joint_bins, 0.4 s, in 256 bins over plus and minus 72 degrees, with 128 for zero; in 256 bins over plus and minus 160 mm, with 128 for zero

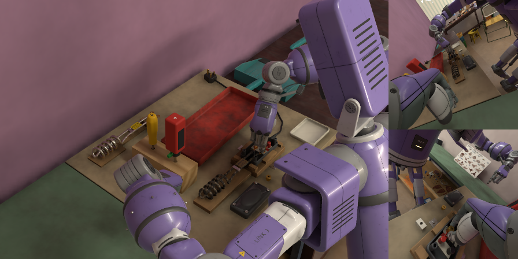R joints 123 43 -100 108 122 -62 -64, 408 -52 903, 0 0 -100, -48 88 0, 2, tips 13 35 123, 17 60 126, 7 44 66, -10 42 58. L joints 109 106 -73 119 127 -73 -59, 330 359 982, 0 0 -100, -36 93 0, 0, tips 21 -44 80, 17 -46 124, 6 -44 75, -10 -40 66. Torso joints 372. Base. Camera -335 856 1926, 58 -50 -64, -64 -77 2

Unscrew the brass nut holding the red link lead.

126 100 129 103 133 80 59 0 128 126 128 127 129 129 128 129 126 128 129 127 128 128 127 128 128 129 128 0 128 128 128 128 128 128 128 128 128 128 128 128 130 128 128 128
